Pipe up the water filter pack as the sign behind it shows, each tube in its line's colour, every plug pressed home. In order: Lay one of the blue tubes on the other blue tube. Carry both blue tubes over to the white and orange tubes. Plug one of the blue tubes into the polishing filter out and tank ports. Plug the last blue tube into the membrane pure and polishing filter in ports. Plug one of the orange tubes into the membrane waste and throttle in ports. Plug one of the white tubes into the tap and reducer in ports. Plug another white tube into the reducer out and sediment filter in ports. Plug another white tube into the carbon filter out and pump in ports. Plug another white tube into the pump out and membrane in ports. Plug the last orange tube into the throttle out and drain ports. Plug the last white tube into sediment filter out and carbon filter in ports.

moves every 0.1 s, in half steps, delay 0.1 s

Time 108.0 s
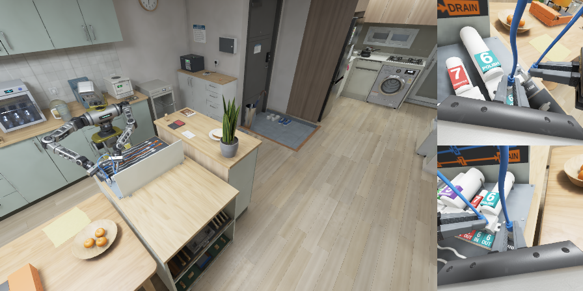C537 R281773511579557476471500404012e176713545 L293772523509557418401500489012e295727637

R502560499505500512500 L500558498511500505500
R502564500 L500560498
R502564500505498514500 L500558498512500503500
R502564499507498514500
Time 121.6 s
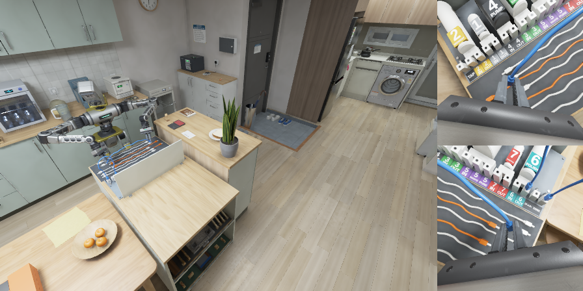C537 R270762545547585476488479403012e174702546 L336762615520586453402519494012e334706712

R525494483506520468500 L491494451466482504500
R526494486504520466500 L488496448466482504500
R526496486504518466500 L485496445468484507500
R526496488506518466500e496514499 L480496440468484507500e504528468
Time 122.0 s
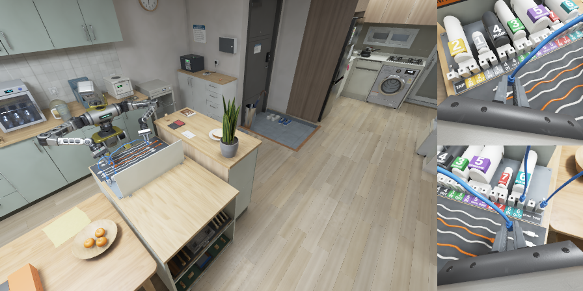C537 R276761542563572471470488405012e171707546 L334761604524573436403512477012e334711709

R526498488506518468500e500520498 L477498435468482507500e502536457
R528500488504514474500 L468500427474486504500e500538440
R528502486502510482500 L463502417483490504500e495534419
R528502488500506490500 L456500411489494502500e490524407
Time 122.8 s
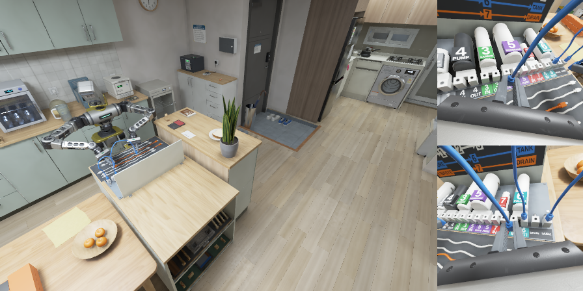C537 R287762537574557464456500410012e179712545 L317762569530557424407500464012e329722674

R535518484 L464516409e455510413
R544526470 L501526420
R551528459 L533528438
R534520471 L533520467
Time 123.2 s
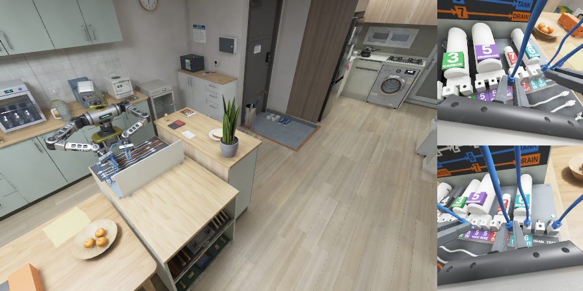C537 R296766532574557464456500410012e188714544 L313766551530558424407500463012e320725659

R511506490 L514506491
hold
hold
hold
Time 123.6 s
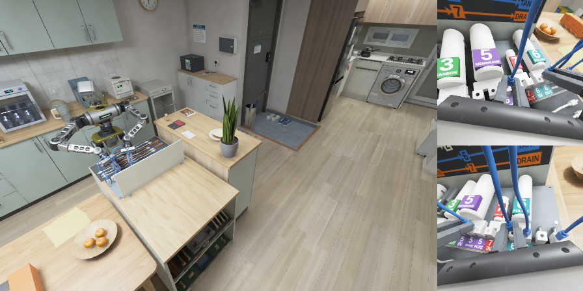C537 R298768529574557464456500410012e189715544 L316767548530557424407500464012e319725658

hold
L500500500
hold
R500504500 L500504500
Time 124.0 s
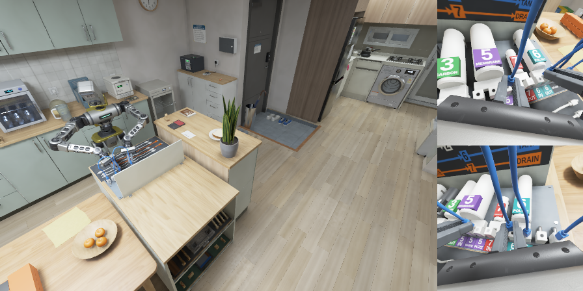C537 R298768529574557464456500410012e189715544 L316768548530557424407500464012e319725658

R500510502 L500510500
R501514502 L500514498
R502514500 L500514498
R500516500 L500514500
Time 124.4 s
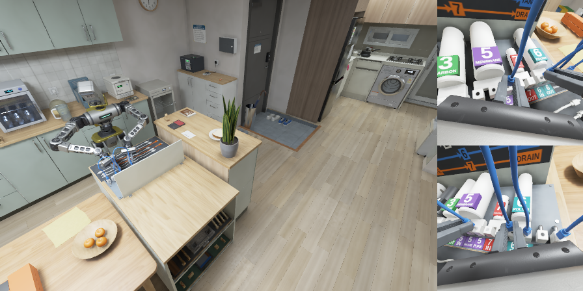C537 R299770530574557464456500410012e190716544 L316770548530557424407500464012e319726658

R498518500 L500518500
R500528500501500502500e510502500 L500524500502500500500
R502540500504500507500e514504501 L500540500505500503500
R502550500506500510500e518510502 L500548498507500506500
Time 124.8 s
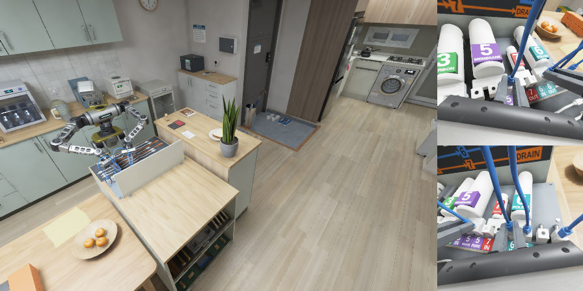C537 R298772530574557464456500410012e190717544 L316772548530557424407501464012e318728658

R500556500506498510500e518510502 L500552498509500506500
R500560500508498510500 L500556498511500507500
R500560500 L500556498
R502560500
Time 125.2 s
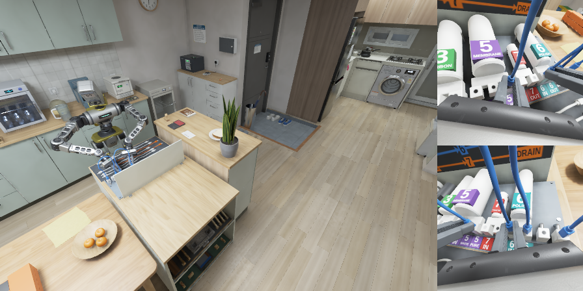C537 R298773530574557464457500410012e191718545 L316774548530557424407500464012e318729658

hold
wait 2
R502556500 L500554498513500507500
R502558500 L500558498
R502558500507500512500
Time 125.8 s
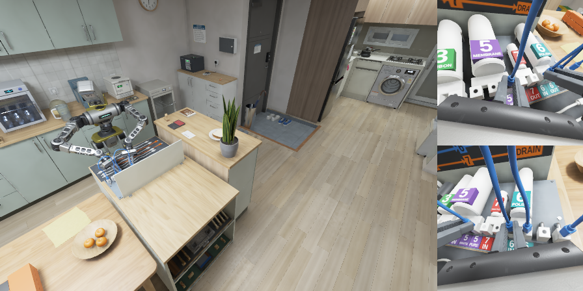C537 R298774530574557464457500410012e191718545 L316774548530557423407500464012e317729658

R502556500 L500556498
R502540500506500508500 L500540498509500504500
R500522500505500505500 L500522498505502503500
R500506500503500503500 L500506498504502501500
R502494500501500502500 L500494498502500500500
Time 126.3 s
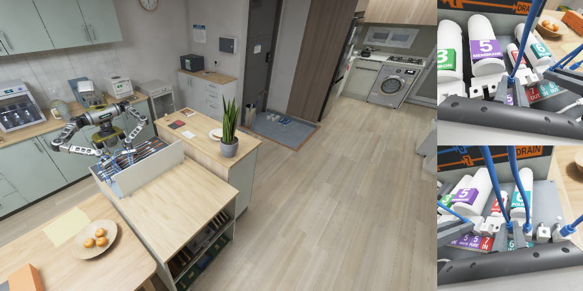C537 R298774530574557464457500410012e190718544 L316774548530557423407500464012e318729658

R502490500 L500492498
R502490500500500500500 L500490500
hold
hold
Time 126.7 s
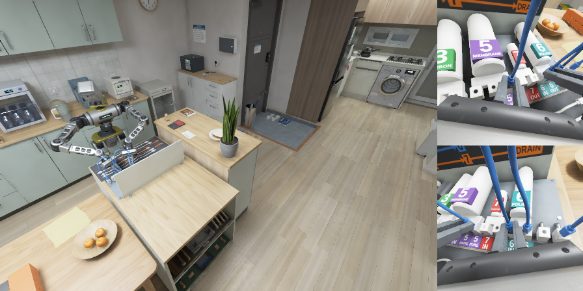C537 R299774530573559465456500410012e190717544 L316774548529558424407500464012e318729658

R500490500499500498510 L500490500498500500510
R500490500499500498508 L500490500498500500508
hold
hold
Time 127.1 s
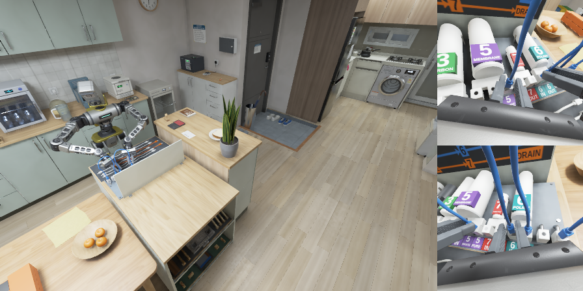C537 R299772530574557464457500410020e190717544 L316772548529558424407500464020e318728658

R495504503 L499504504e502496500
R479488509500498502500 L491488518502502499500e512482509
R463472516498494508500 L486472534509504498500
R462472520497488520500e478450499 L484474539519510496500e514480510
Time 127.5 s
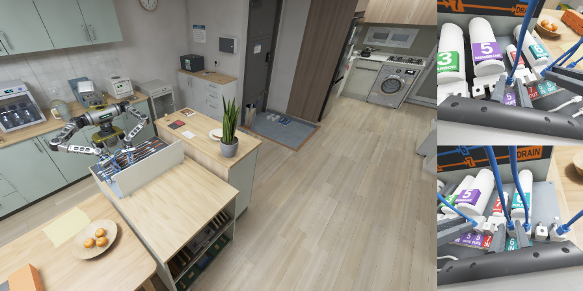C537 R295769531573559465458498409020e186714544 L314769552529559425406502465020e321724660

R470484522495484530500e498442500 L488482540528516494500e516454512
R478492523494482532500 L499492547532518495500e516440512
R477494525494480534500 L505492555532518495504
R479496526494480534500 L511496564532518493500
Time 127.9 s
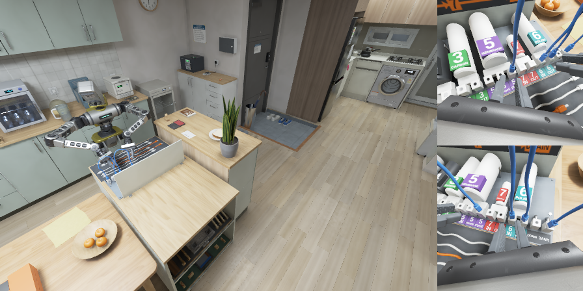C537 R289766536562573472472487405020e187703545 L313766562523574437403512479024e324714664

R479496526494480534500 L520496571532516493500
R479498526494480534500 L528498579534516494500
R479498526494480534504 L533498586534518496500
R479498526494480534500 L538498591532518495500
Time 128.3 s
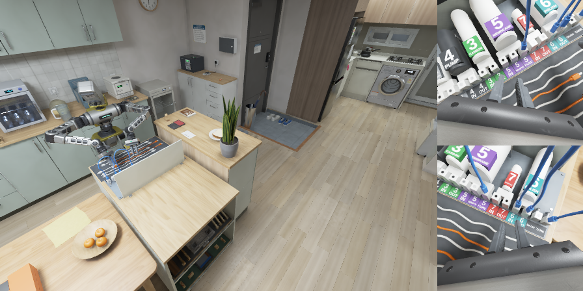C537 R284765542546586476492478403025e191697546 L319765579520586454402520495024e329708673

R477500525494480532500 L541500594532516493500
R477500525494480532500 L542502597532516493500
R479502526494480534500 L544502597532518493500
R480502524492480533500e538476511 L546502598534518494500e507478549
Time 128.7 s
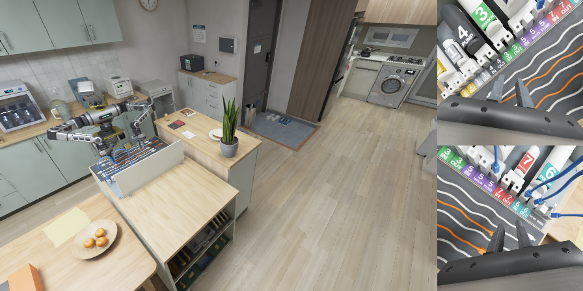C537 R280765548527594478513474404024e197693547 L328765600519594472404524513024e332704685

R480504524492482531500 L544502597534516496500
R477504525494482532500 L541504594532516495500
R477506525494480534500 L539508594532518493500
R477508525494480534500 L536508589532518493500
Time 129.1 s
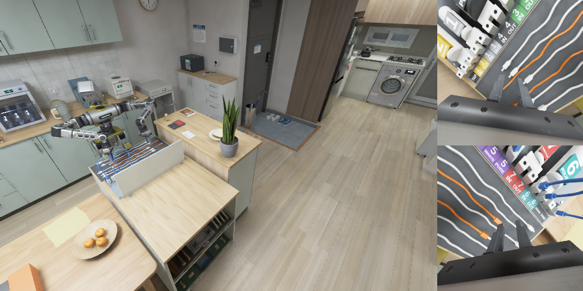C537 R275766553507597476533475409024e205689550 L338766621521597493408522531024e334701695

R477512525494482534500 L532510582532516493500
R478514523494482532500 L525512576534516494500
R478514523494480532500 L518514568534518494500
R478516523492480533500 L509516558532518493500
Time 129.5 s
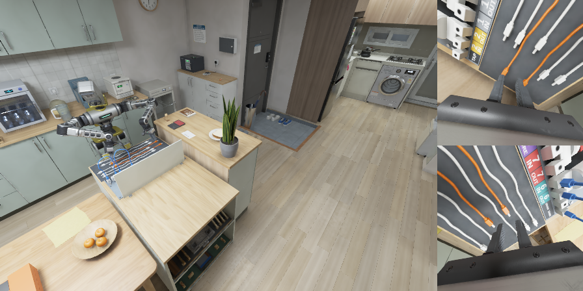C537 R270769559488595471551481416024e214688553 L343769637526595514414517548024e334701700

R478518523492480533500 L500518549532516493500e499496487
R476518523494480532500 L491518539532516493500e498494475
R476518523494480532500 L483518529532518493500
R476520523494482532500 L478520523532518495500
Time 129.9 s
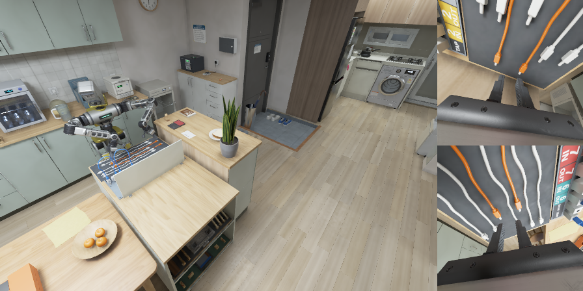C537 R265772564470588463567492426024e224690558 L342772646534588533422507562024e334700695

R476522521494482532500 L478520522530516495500
R485514513495488519500 L487512513519510496500
L495504505
hold
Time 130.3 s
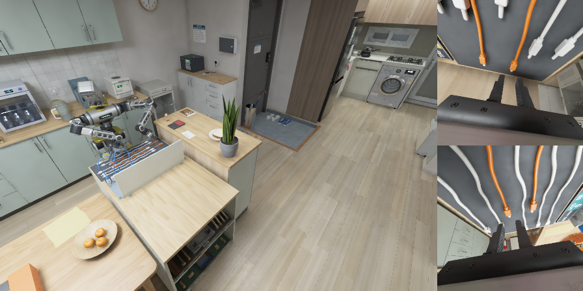C537 R262775567461582458573500432024e229692561 L339775649540582542427500569024e333701690

hold
R502526500500500498496 L498528500498498500496
R500552500 L496552501
R500552500e516528504 L496550501
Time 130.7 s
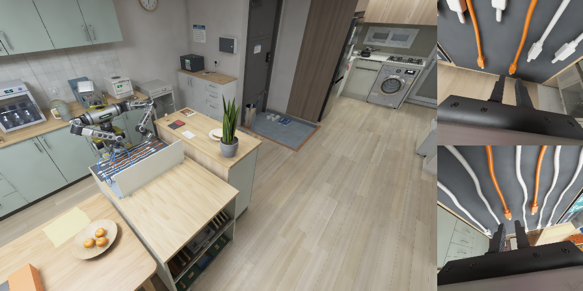C537 R262781567461582458573500432020e231696561 L338781649539582542426500568020e333704689

R500532500 L498534500
R500518502 L500518500
Re497512495 L500510500
R502504500
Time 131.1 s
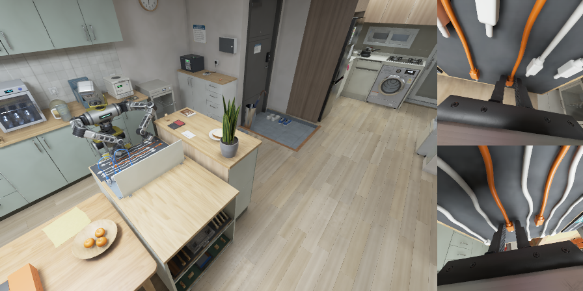C537 R262786567461582458573500432020e232699561 L338785649539582542427500568020e333707688

hold
R500502500 L500502500500500502500
R500502500502502500479 L500502500500500502479
hold
